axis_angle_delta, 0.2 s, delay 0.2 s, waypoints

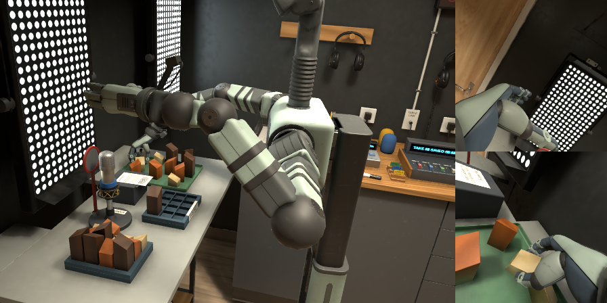R 637 -339 42, -7 21 -97, 94 33 0, 33, tips 12 16 104, 20 62 105, 6 62 105, -8 34 52. L 472 309 515, 45 -89 -9, -90 -44 -4, 81, tips 13 10 103, 18 -89 104, 3 -89 105, -11 -90 102. Base. Camera 174 1060 710, 6 -92 -38, -99 -10 7

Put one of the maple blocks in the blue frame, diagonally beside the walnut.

right position: -1.2 1.9 7.0; rotation: 0.02 -0.13 0.99 0.5; gripper: 1.9; thumb: 0.1 1.6 -0.3; index: -0.1 -0.9 -0.2; middle: 0.0 -0.8 -0.2; ring: 0.0 0.0 -0.3
left position: 0.0 0.0 0.0; rotation: 0.23 -0.97 0.01 0.1
base: 0.0 0.0 0.0
